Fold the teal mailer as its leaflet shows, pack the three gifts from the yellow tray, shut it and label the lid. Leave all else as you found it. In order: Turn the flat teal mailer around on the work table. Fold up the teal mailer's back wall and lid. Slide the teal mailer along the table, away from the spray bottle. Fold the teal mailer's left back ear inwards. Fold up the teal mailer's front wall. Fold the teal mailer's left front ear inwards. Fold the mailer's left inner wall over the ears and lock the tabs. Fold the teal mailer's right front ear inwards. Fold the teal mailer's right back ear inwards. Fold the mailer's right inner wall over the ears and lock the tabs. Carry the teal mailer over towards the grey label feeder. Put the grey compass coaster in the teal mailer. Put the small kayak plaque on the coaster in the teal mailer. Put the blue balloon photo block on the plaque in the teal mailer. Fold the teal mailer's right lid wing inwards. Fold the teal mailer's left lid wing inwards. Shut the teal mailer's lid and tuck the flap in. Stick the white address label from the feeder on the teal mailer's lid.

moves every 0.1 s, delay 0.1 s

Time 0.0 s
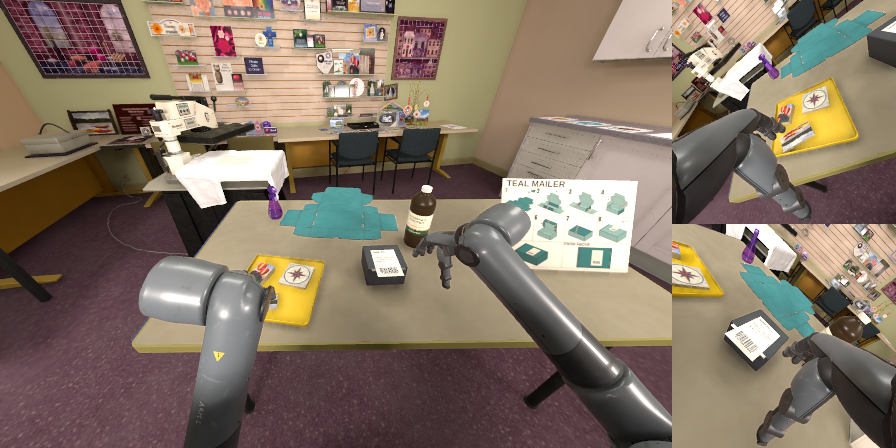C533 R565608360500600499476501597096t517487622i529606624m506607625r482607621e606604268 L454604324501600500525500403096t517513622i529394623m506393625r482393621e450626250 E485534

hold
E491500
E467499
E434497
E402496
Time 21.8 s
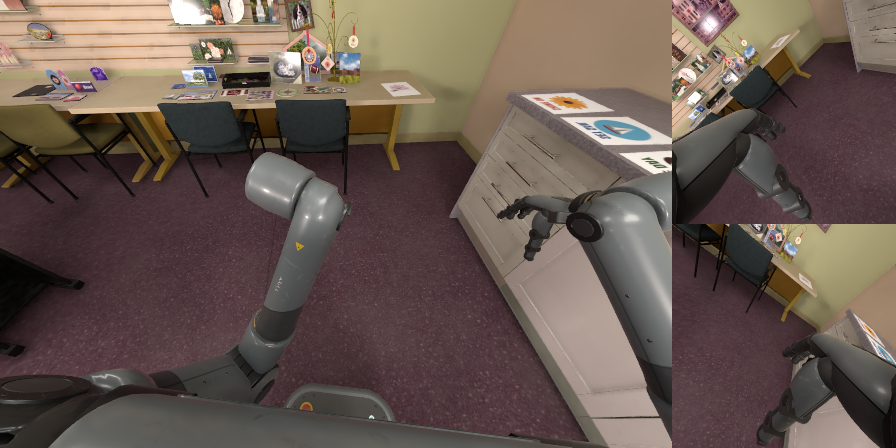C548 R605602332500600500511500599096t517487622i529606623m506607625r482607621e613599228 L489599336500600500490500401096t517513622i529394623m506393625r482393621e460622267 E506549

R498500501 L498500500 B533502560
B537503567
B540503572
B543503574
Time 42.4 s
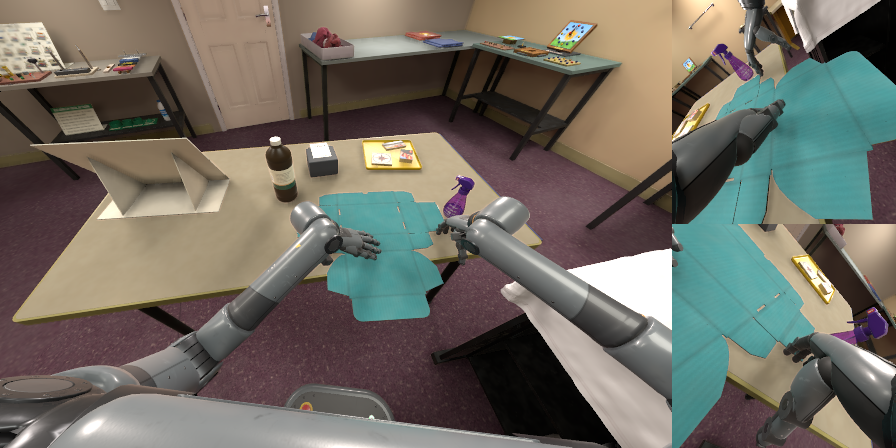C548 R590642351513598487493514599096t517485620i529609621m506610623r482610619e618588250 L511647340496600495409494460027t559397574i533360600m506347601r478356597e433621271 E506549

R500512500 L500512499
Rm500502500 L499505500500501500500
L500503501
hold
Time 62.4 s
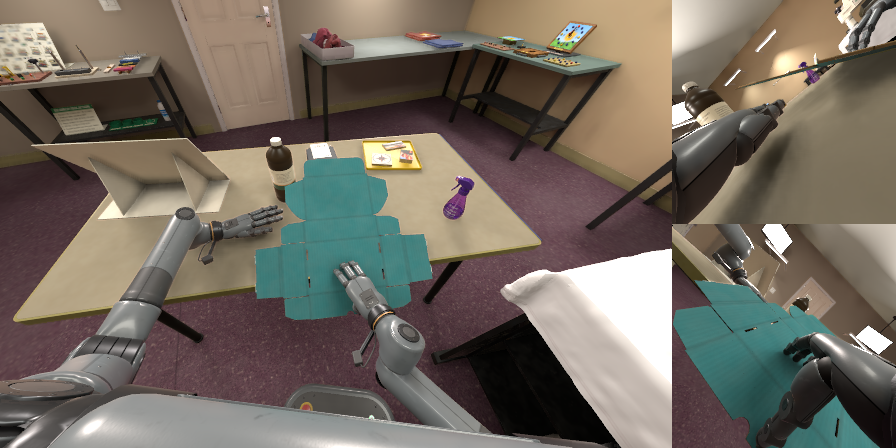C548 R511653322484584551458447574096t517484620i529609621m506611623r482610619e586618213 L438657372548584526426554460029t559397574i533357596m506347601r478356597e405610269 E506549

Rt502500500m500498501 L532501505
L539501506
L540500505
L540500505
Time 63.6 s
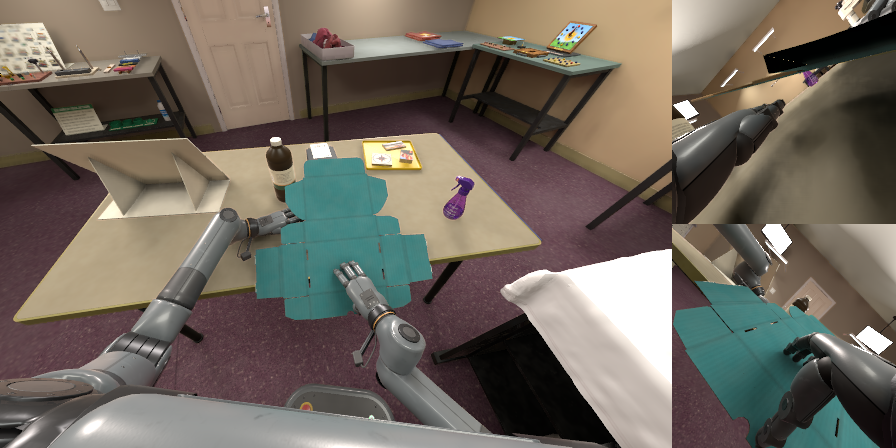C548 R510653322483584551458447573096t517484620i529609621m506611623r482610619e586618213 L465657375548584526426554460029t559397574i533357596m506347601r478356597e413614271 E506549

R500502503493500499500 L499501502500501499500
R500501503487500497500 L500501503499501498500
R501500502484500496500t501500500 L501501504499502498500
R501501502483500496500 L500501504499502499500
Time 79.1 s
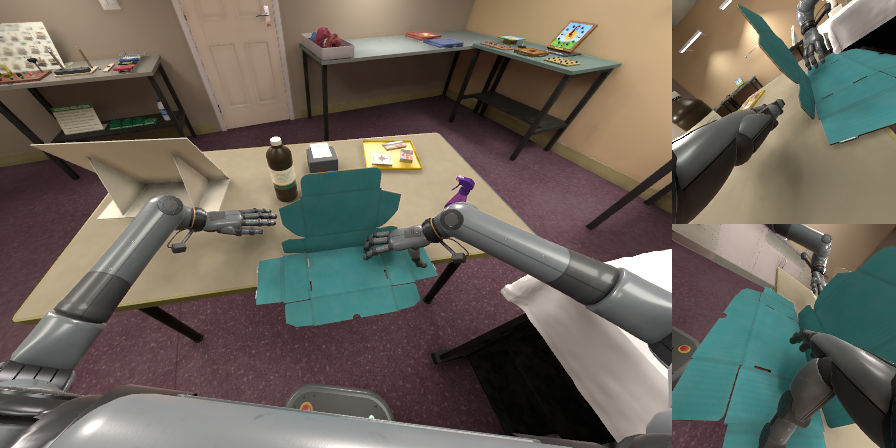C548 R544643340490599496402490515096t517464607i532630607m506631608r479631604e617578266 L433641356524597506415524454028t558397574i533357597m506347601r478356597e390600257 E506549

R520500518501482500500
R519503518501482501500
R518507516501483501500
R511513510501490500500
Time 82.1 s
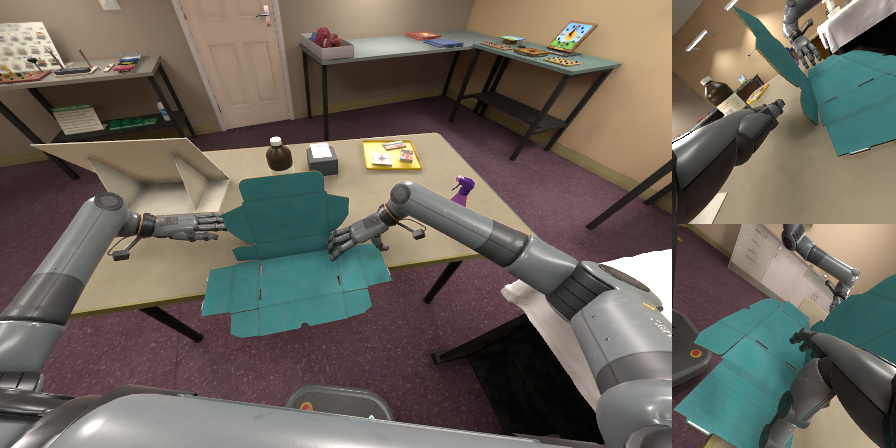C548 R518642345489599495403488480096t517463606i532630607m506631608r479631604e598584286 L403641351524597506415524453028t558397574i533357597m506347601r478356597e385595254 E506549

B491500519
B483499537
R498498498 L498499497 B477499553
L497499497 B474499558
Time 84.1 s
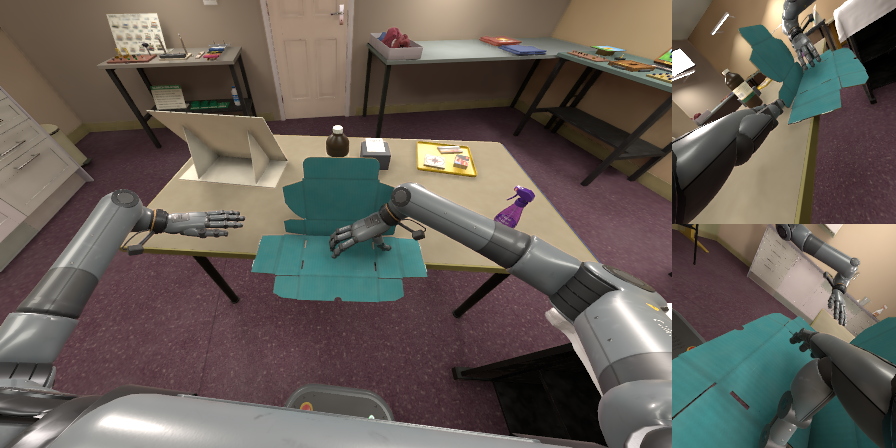C548 R520643347493600496401492491096t517463606i532630607m506631608r479631604e600583285 L411642356523597506414523454028t558397574i533357597m506347601r478356597e388596258 E506549

R508514509500512494500 L542503526502502504500
R506517506501508496500 L541506526502502503500
R503518503501504498500 L535516526500503504500
R501517500 L528525523499504505500
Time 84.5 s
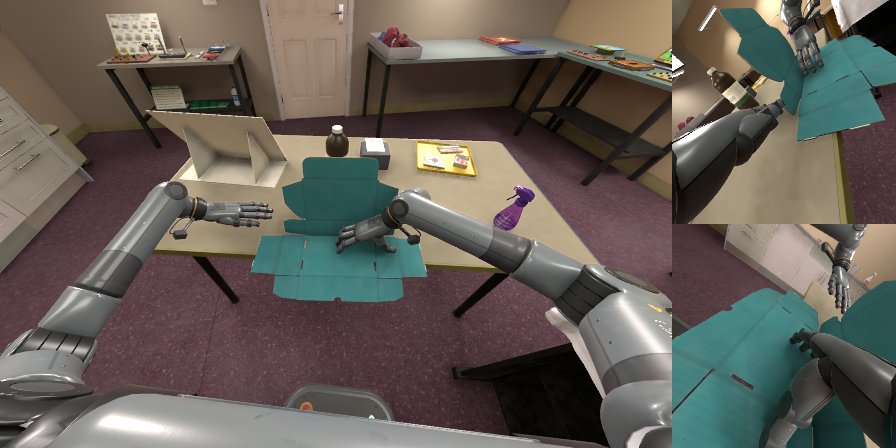C548 R525649351501600497400501509096t517463606i532630607m506631608r479631604e600584284 L429644368517598507412518457028t558397574i533357597m506347601r478356597e393599269 E506549

R501515499 L515518515
Rm500497503 L504508506
Rm500496503
Rm500496504 L500501501
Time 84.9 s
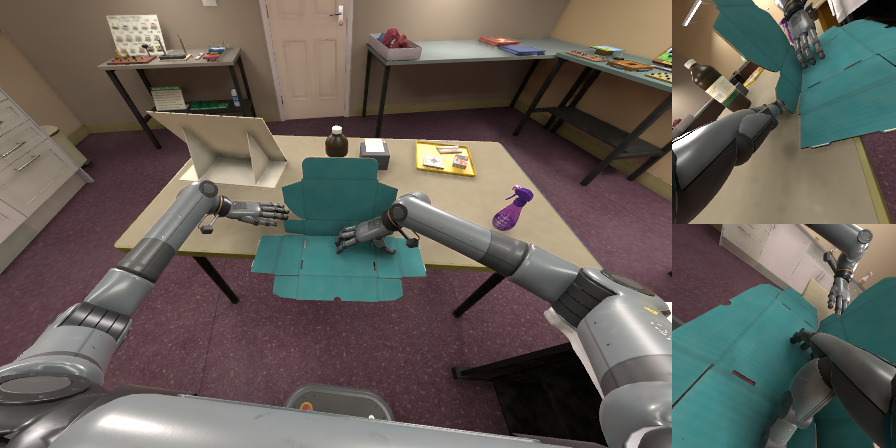C548 R524651353500600499401500510096t517463606i532630606m506634605r479631604e600585284 L436651374513599505409514460028t558397574i533357597m506347601r478356597e399600279 E506549

Rm500495504 L502501502500501500500
Rm500495505 L509504504500507501500
Rm500494505 L515505503499514502500
Rm500494506 L506500493498515504500
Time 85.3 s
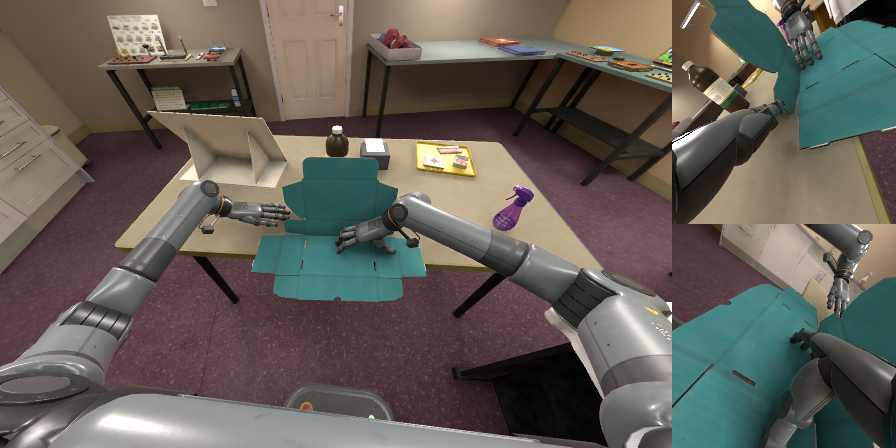C548 R525650353500600499401500510096t517463606i532630606m506633605r479631604e600585285 L438651375512599505408513464028t558397574i533357597m506347601r478356597e400600280 E506549

Rm500493506 L493495480498514507500
L494493471498508508500i500499499
Rm500492506 L505495469498502507500
Rm500492507 L516498472498499507500i500499499
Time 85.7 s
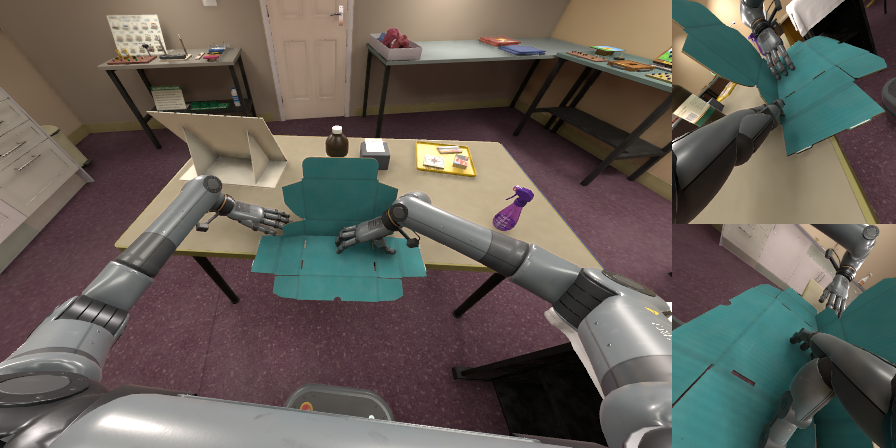C548 R525650353499600499401500510096t517463606i532630606m506633606r479631604e600585284 L438649366504600501402504482028t558397574i533357596m506347601r478356597e397598279 E506549

L524499475498497507500i500501500
Rt500501501m500491507 L528499476497496507500i500501500
L527497477496497507500
L525496476495497508500i500500499
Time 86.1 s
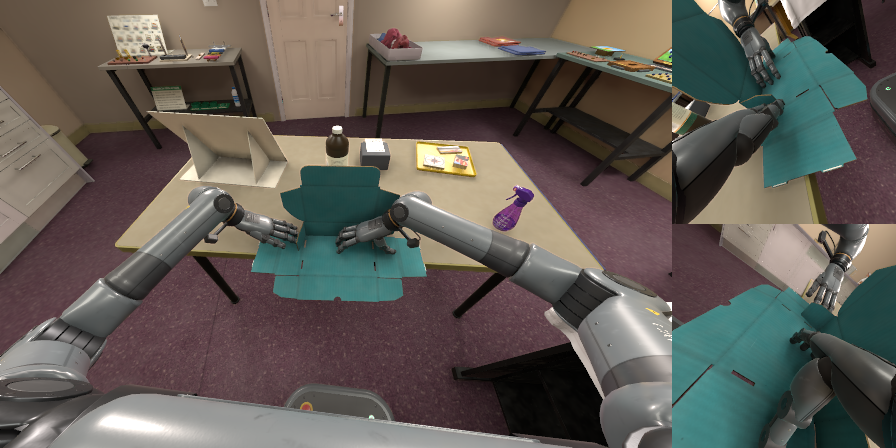C548 R524650353499600499401499510096t517463606i532630606m506633607r479631604e600585284 L447648354493600499403493478028t558397574i533358597m506347602r478356597e393599272 E506549

Rm500490507 L524495476494498509500
L525493481494499510500i500500501
Rm500489507 L527493491494499509500i500500501m500499498
L527496508495501506500m500499499
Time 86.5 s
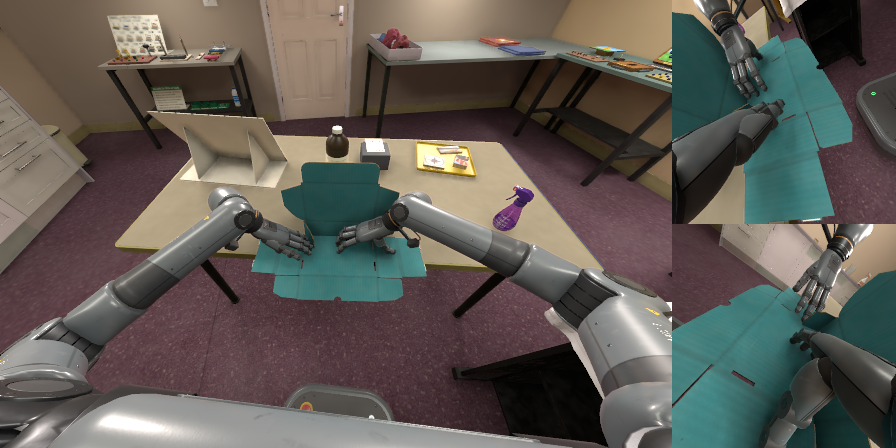C548 R525650353499600499401499510096t517463606i532630607m506633607r479631604e600585284 L457644343479597491406478476028t558397574i533357596m506348602r478356597e394598273 E506549

L524498521497502503500
Rm500488507 L515499518498502501500
Lm500501501
L499501502500500500500r500499499
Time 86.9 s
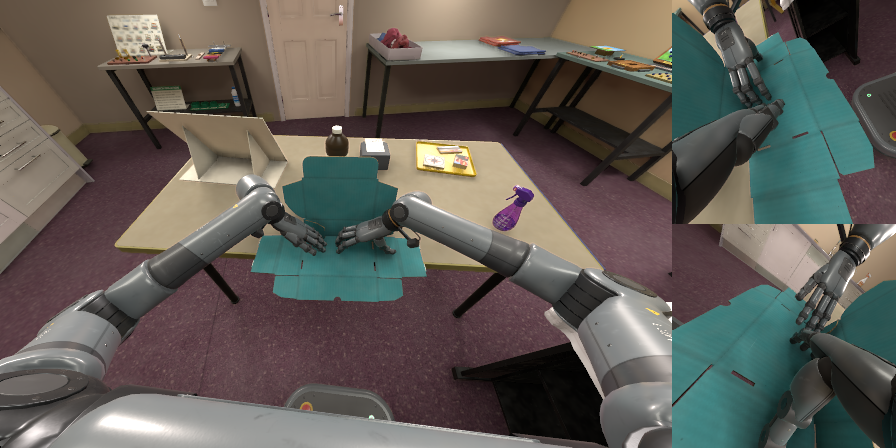C548 R524650353499600499401499510096t517463606i532630607m506633607r479631604e600585284 L467643347473595487407470479028t558397574i533358597m506346601r478356598e401599283 E506549

Rt499501501
Rm500487507
Lr500499499
Lr500499498
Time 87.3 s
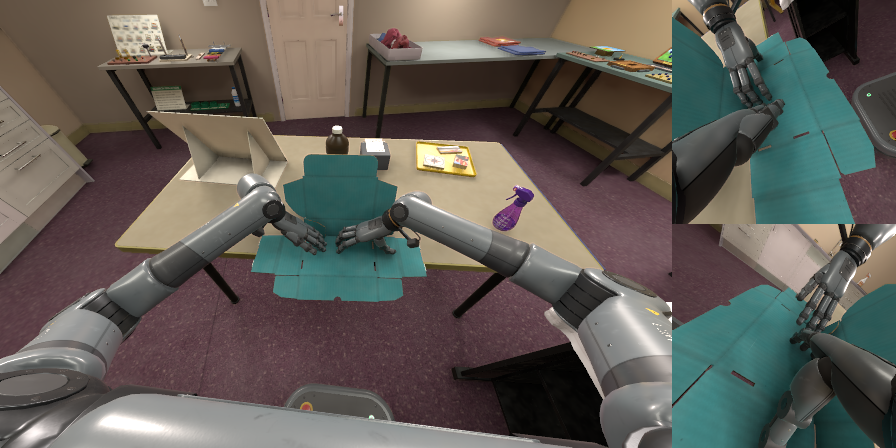C548 R524650353499600499401499510096t517463606i532630607m506633607r479631604e600585284 L467642347473595487407470479028t558397574i533358597m506347602r478355597e401599284 E506549

Rm500486507 Lr500500499
hold
L499502500
L492503491500499499500r500501501
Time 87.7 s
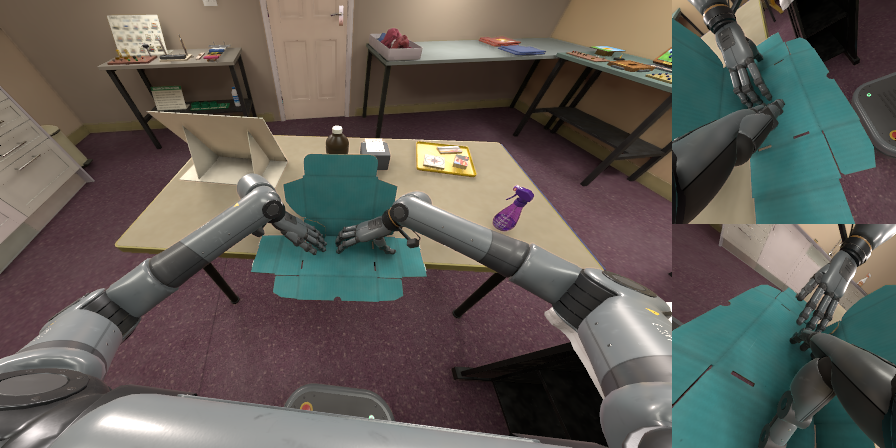C548 R524650353499600499401499510096t517463606i532630607m506632607r479631604e600585284 L467642347473595487407471479028t558397574i533358597m506347602r478355596e401599284 E506549

Rt499502501m500486507 L484504484501498498500
Rm500485507 L476506489503498496500
L473508499504499493500
L476509513504501492500r500499500
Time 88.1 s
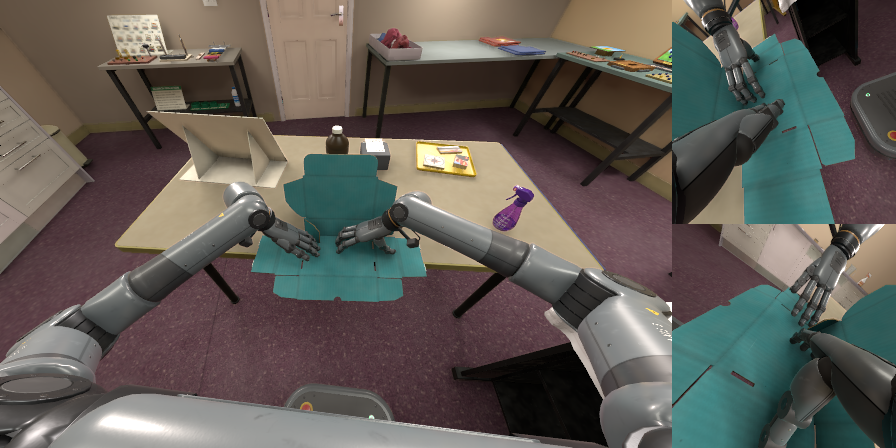C548 R524650353499600499401499510096t517463606i532630607m506632607r479631604e600585284 L460644342477597489406475476028t558397574i533358597m506347602r478356597e395598275 E506549

L480510523504502492500
Rm500485508 L480509526504502492500
Rt499502502m500484508 L477508522504502492500m500499499
L470503508503501494500
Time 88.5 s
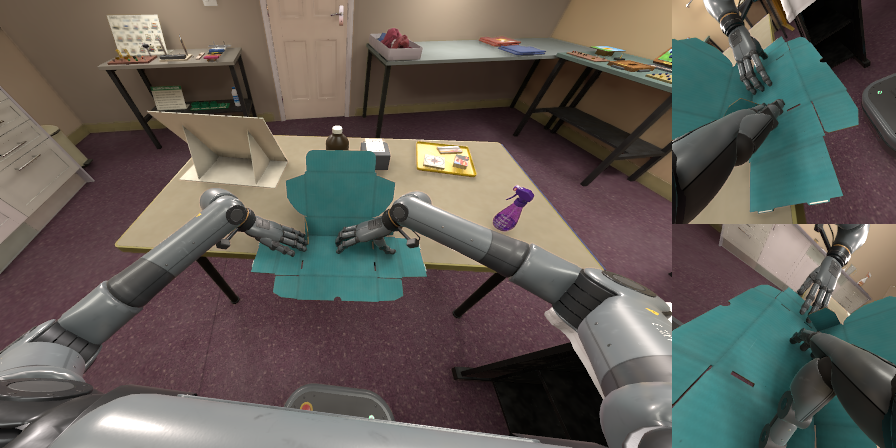C548 R524650353499600499401499510096t517463606i532630607m506632606r479631604e600585284 L451647349489599496403488477027t558397574i533358597m506349603r478355597e393598271 E506549

L466499493501500497500
L476499491500500499500
hold
Rm500483509
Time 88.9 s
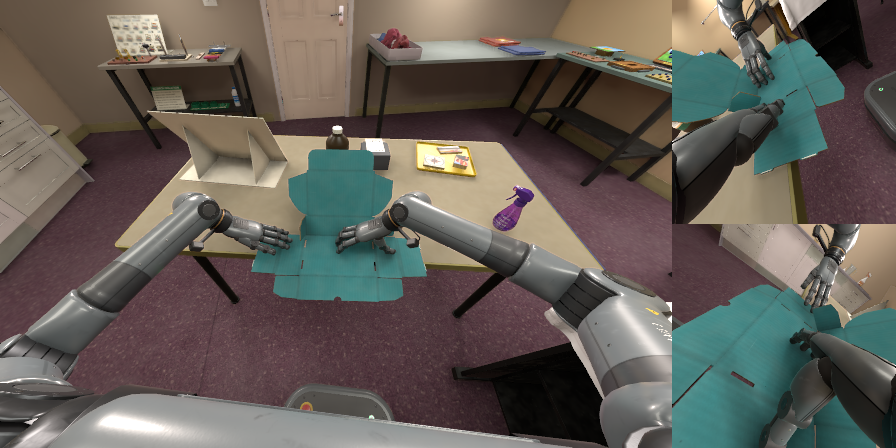C548 R524650353499600499401499510096t517463606i532630607m506632606r479631604e600585284 L439647349495600499403495478028t558397574i533358597m506347601r478355597e389596265 E506549

hold
Rt500502502
hold
L501502502
L500503503
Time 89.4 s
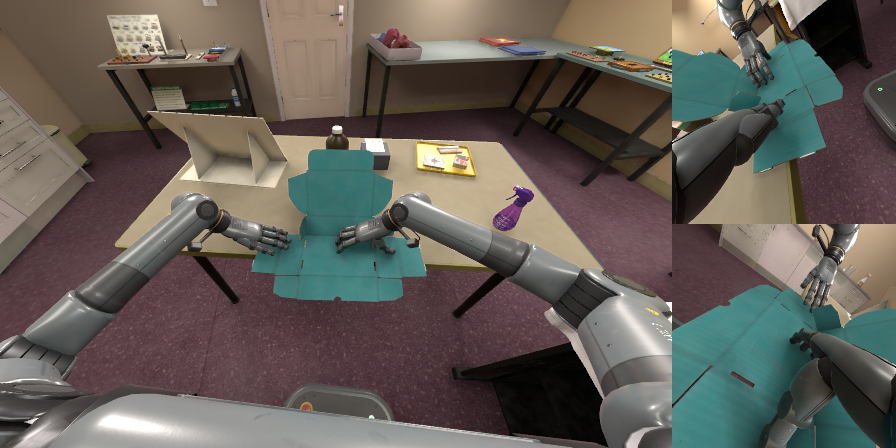C548 R524650353499600499401499510096t517463606i532630607m506632607r479631604e600585284 L439647349495600499403495478028t558397574i533358597m506347601r478355597e388596265 E506549

Rm500482509
hold
hold
L497506518502499493500
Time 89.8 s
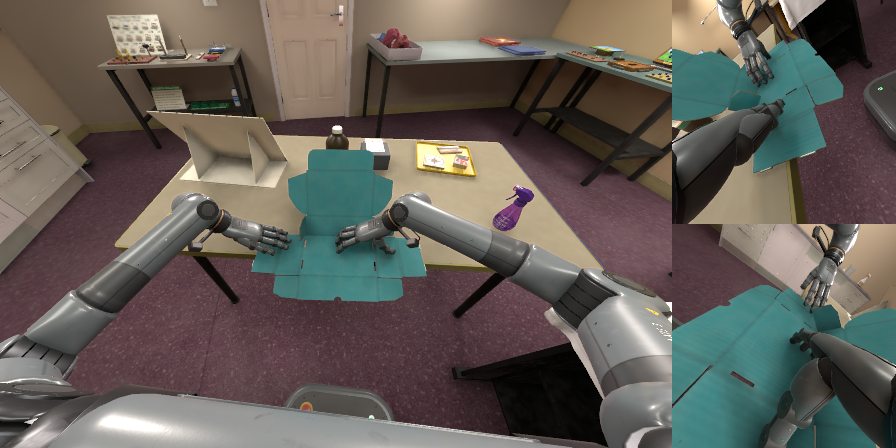C548 R524650353499600499401499510096t517463606i532630607m506632607r479631604e600585284 L439648349495600499403495478028t558397574i533358597m506347601r478355597e389596265 E506549

Rt499503502 L495510535503499486500
Rm500481509 L500510544503501486500
L506509548502503488500
L511508549502504490500
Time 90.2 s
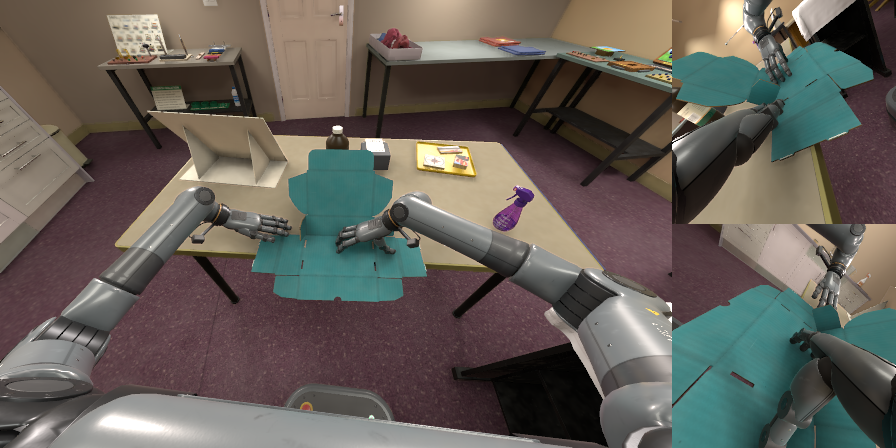C548 R524650353499600500401499510096t517463606i532630607m506632607r479631604e600585284 L439651364512599503403513478028t558397574i533358597m506347601r478355597e395599273 E506549

L515508546502505491500
L527507532500506493500
L539505517499507496500
L539502506499507499500
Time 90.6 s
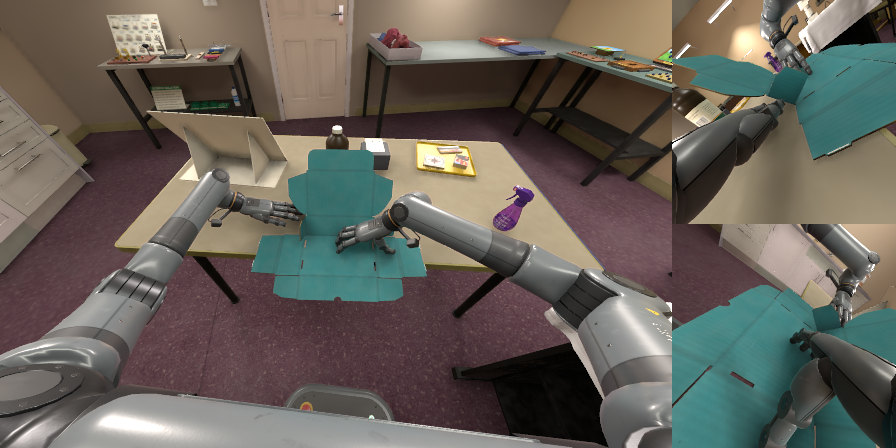C548 R524650353499600499401499510096t517463606i532630607m506632607r479631604e600585284 L449653380525597502404525487028t558397574i533358597m506347601r478355597e410597293 E506549

L533498499498506501500
Rt500503503m500481509 L519493492498503503500
L507489486499501505500i500499499
L500490483500500505500
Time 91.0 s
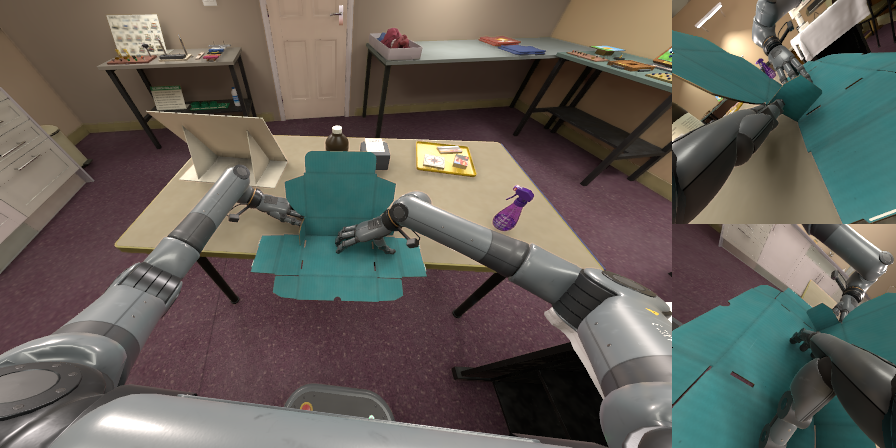C548 R524650353499600499401499510096t517463606i532630607m506632607r479631604e600585284 L461651377523597498403523493028t558397574i533358597m506347601r478355597e415598296 E506549

L499493484499500504500
Rm500481509 L500497490499500503500
hold
L501501500
